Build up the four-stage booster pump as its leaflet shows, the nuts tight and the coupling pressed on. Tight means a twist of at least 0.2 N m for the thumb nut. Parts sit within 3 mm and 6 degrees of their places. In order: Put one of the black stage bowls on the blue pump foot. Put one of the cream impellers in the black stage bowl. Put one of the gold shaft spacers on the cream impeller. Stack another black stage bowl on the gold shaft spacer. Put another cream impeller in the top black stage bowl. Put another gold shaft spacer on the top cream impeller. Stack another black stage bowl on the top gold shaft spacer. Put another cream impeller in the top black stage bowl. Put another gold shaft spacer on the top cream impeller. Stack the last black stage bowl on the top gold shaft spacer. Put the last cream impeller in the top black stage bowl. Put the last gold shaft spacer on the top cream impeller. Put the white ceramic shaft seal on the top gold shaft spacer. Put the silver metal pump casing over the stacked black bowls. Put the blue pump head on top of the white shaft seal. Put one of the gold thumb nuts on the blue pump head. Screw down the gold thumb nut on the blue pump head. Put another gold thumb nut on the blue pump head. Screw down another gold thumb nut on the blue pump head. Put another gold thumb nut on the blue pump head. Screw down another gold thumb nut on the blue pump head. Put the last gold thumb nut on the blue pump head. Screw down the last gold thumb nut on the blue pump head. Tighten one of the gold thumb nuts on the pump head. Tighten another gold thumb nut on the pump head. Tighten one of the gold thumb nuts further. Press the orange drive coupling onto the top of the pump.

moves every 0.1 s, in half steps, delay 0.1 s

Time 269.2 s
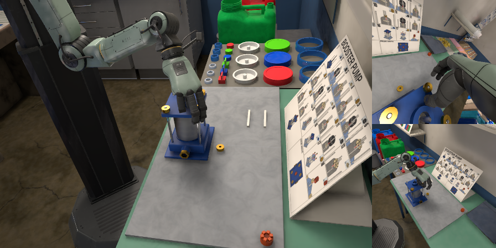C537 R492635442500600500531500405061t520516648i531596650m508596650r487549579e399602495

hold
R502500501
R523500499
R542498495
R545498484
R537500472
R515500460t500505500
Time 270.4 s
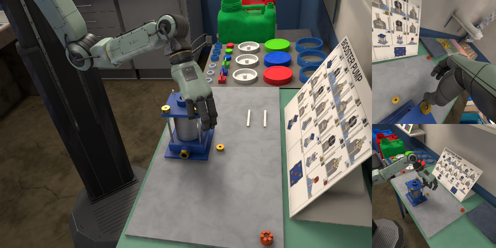C537 R497635432500600500530500405054t523522648i531596650m508596650r487549579e406600490

R479502540t496493500
R503502545t499491501
R525502534t501493501
R539500519t503495501
R542500495t504499500
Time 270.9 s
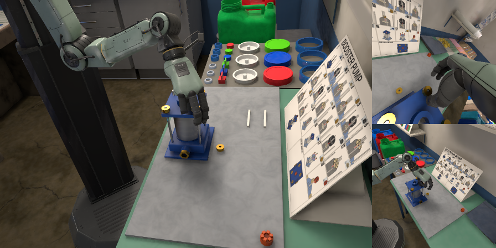C537 R494635440500600499531499405062t514514649i531596650m508596650r487549579e402601494

R534500475t505502500
R513500460t504504500
R495498456t502507500
R473500466t499507499
R459500481t495507499
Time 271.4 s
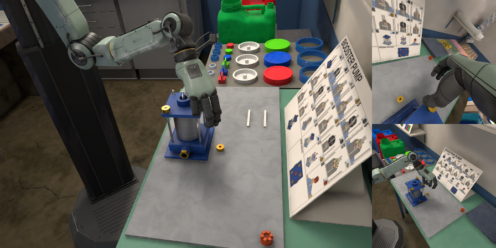C537 R501635434500600500531500405065t525512649i531596650m508596650r487549579e409599490

R453500504t492503499
R458502526t491498500
R477504541t493493501
R501502546t497491501
R526502536t501492501
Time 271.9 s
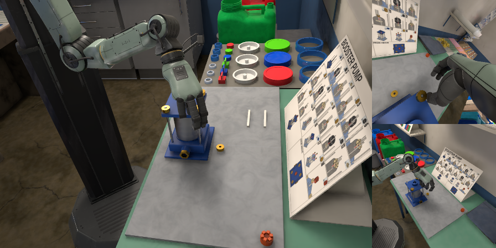C537 R492635436501600500530500405054t516523648i531596650m508596650r487549579e401601493

R539502519t503495500
R542500495t506498500
R537498476t507502500
R517498461t506506501
R495500456t503508500
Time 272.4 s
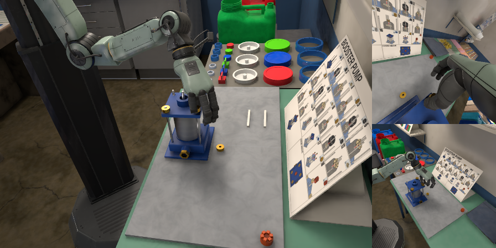C537 R501635439500600500531500405068t519508648i531596650m508596650r487549579e408600492

R471500467t500508500
R457500482t496506500
R453500504t494502500
R460502527t492498500
R481504541t494494500
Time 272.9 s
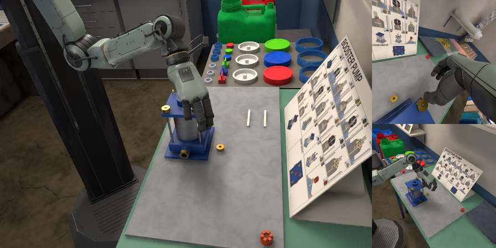C537 R495635432500600500530500405053t523524648i531596650m508596650r487549579e404601491

R503504545t497491501
R524502537t501490501
R540500521t505492501
R543500497t507497500
R537500476t507502500
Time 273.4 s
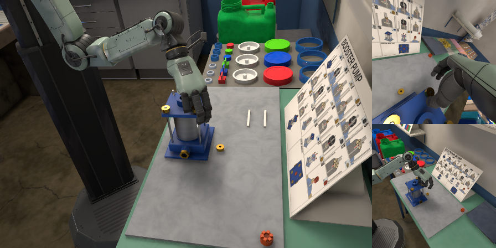C537 R495635441500600500531500405063t513514649i531596650m508596650r487549579e404601493

R515500462t505505500
R493498458t502506500
R471500467t500505500
R459500481t496505500
R454502506t492502500
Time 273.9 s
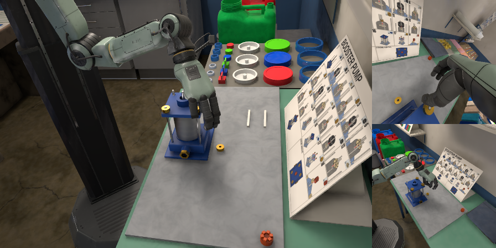C537 R500635433500600500530500405060t527516649i531596650m508596650r487549579e408600490

R460502527t491498500
R479502542t493493500
R502502547t497491500
R524502537t500491500
R542502521t503493500
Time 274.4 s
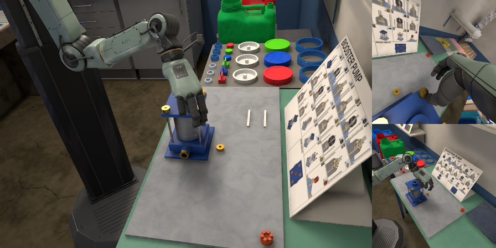C537 R492635438500600500530499405056t514520648i531596650m508596650r487549579e401602494

R545500497t506496501
R537498476t507501501
R515498462t506505501
R495500458t503509500
R473500466t500508500
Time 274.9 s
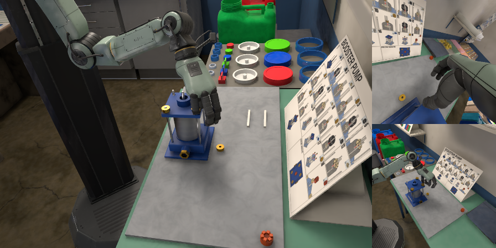C537 R502635437500600500531500405067t522510649i531596650m508596650r487549579e409599491

R457498482t496507499
R453500504t493503500
R460502527t492499500
R479504542t494495500
R504502547t496492500
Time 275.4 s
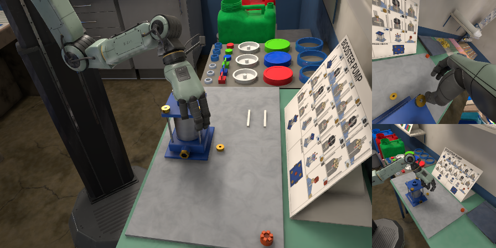C537 R493635434501600500530500405052t520524648i531596650m508596650r487549579e402601492

R526502538t500491501
R541502523t504492501
R543500497t507497501
R538498474t507501500
R517498459t504504500
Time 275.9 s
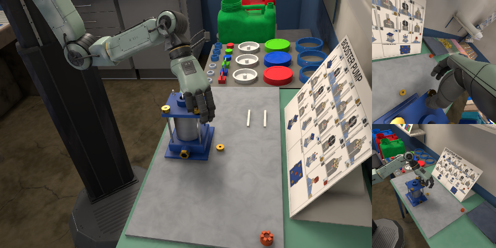C537 R499635441500600500531500405066t517511649i531596650m508596650r487549579e406600493

R495500456t502507500
R472500469t500505500
R457498484t496505500
R454500506t494502500
R461502529t493498500
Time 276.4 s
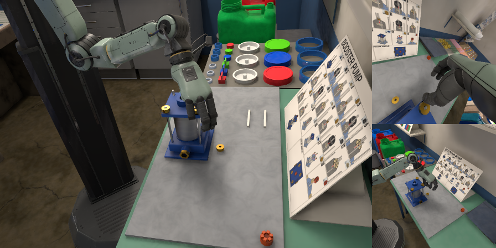C537 R497635431500600500530500405057t525520649i531596650m508596650r487549579e406600490

R475504549
R493502559t497492500
R502502539t501492500
R502502514t502497500
hold
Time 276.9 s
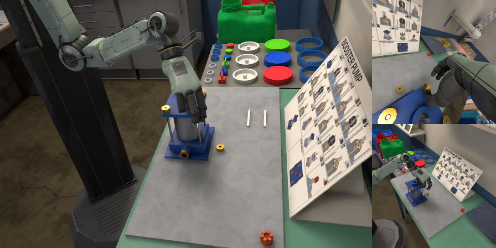C537 R492635441501600499531499405059t517518648i531596650m508596650r487549579e399602495

R498500499t502501500
hold
hold
hold
R499500502
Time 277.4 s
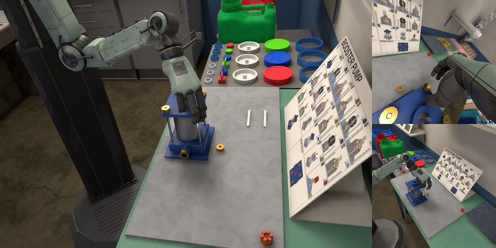C537 R492635442500600500531500405060t519516648i531596650m508596650r487549579e399602495

hold
hold
hold
hold
hold
hold
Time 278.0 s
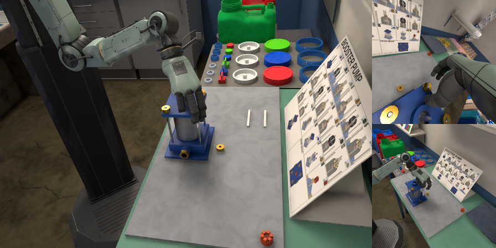C537 R492635442500600500531500405060t519516648i531596650m508596650r487549579e399602495

hold
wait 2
R502480501t500502500i500498500m500499500
R507464502500498500500t500505500i500495500m500495500
R509468501500486500500t500509500i500491500m500492500
R509480503501474502500t500510500i500490500m500490500
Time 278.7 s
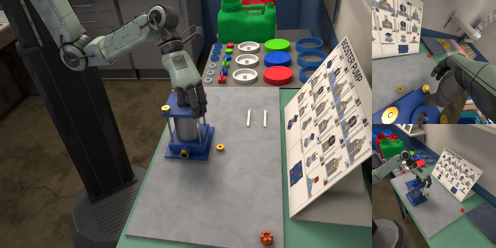C537 R493630442500600500533500406054t520519648i531592650m508593650r487549579e401602494

R511488503500466500500t500504500i499499500m500499500
R511492503500464500500t501516497i499493499m500493498r500500497
R509494503502464499500t500499500i500498500m500498500r500500501
R512496505502464499500t500500501m500497501r500500501
R514498504499464498500t500507499i500496500m500496500r499500500
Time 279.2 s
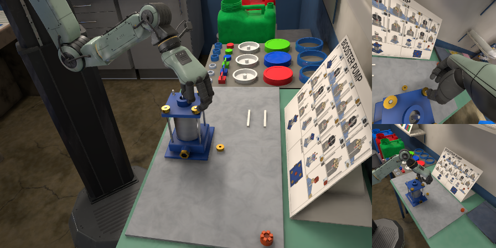C537 R496628443500600500562500421034t520531648i531583649m508584649r487548579e399602494

R514500504499464498500t500499500i500500501m501500500r500500501
R514500504500464500500i500501500m500501500
R514500504500464500500r500500501
R514500504502464499500t500498501i500501500
R514500504502464499500
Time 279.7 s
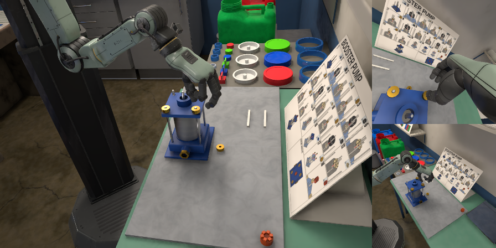C537 R499628445499600500585500448036t520529648i531584650m508584650r486548580e399602492

R516500504499466498500
R514502504499464498500
R514504504502464499500
R514504504502464499500
R514504504500464500500
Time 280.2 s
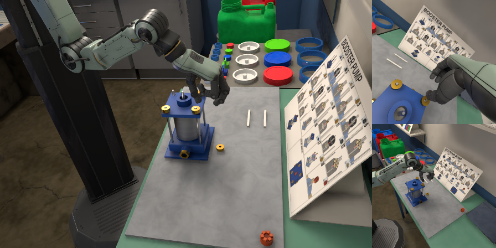C537 R504628446500600500598500481036t520529649i531584650m508584650r486549580e403601488

R512506505500464500500
R512508505502464499500
R511510503502466499500
R511510503500464500500
R509512501500464500500
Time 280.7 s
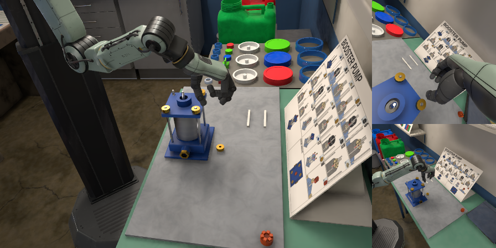C537 R507631447500600500599500516036t520529649i531584650m508584650r486549580e409598483

R507512502500464500500
R507512502502464499500
R507512502502466499500
R504514501500466500500
R502516501500464500500
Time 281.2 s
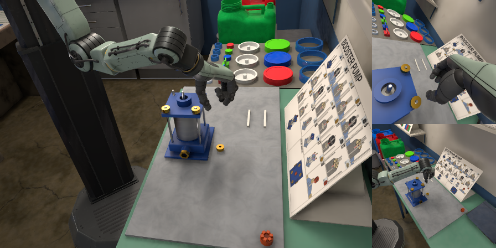C537 R509634448500600500587500549036t520529649i531584650m508584650r486549580e415595477

R502514499500464500500
R502514499500464500500
R500514500500464500500
R500514500500464500500
R500520500501466502500
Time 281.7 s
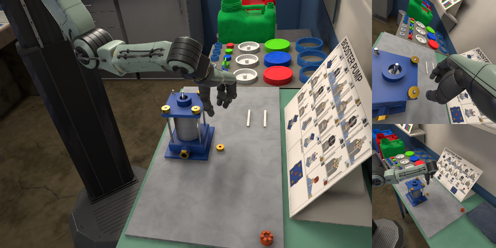C537 R510639448500600500564500577036t520529649i531584650m508584650r486549580e423590471

R500544500501476502500
R500570500500488500500
R500584500
R500584500
R500572500
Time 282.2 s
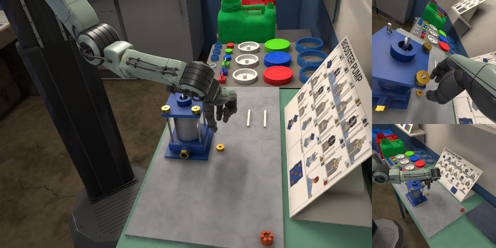C537 R510656448499600500551500586036t520529649i531584650m508584650r486549580e429586467

R500556500499500498500
R500540500
R498526501
R500510500
hold
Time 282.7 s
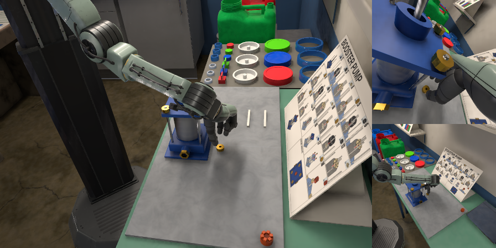C537 R510668448500600500551500586036t520529649i531584650m508584650r486549580e432583465

hold
hold
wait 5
R501500498
hold
hold
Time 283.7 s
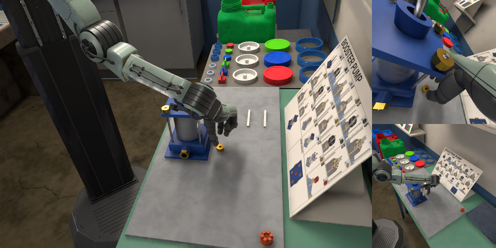C537 R510668448500600500551500586036t520529649i531584650m508584650r486549580e432583465

hold
R500516500
R500532500
R502536499
R502534499
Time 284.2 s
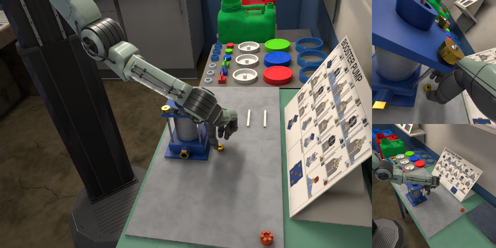C537 R510673448500600500551500586036t520529649i531584650m508584650r486549580e434581464

R502526499
R500518500
R498512501
R498510501
hold
